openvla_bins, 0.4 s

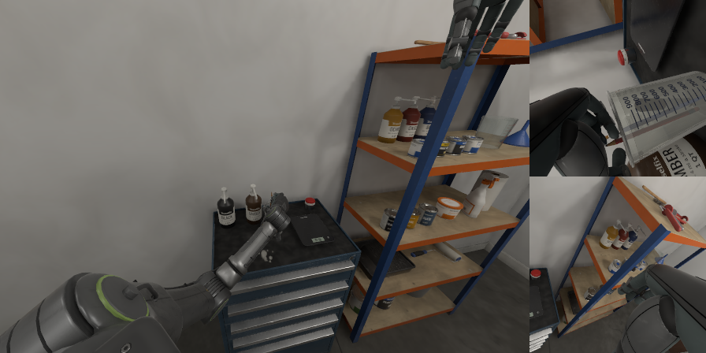R 368 -231 382, 0 89 45, 62 -36 70, 114, tips 18 -13 147, 25 124 148, 5 125 149, -15 125 145, -33 123 122. L 22 144 970, -55 0 83, -80 27 -53, 6, tips 21 -38 128, 21 -73 130, 7 -51 87, -12 -49 77, -26 -47 69. Camera 731, 0 -89 -45

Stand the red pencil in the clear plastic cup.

128 128 128 128 128 128 255 128 128 128 128 128 128 128 128 128 128 128 128 128 128 128 149 115 106 128 128 128 14 128 128 128 128 128 128 128 128 128 128 129 129 128 128 129
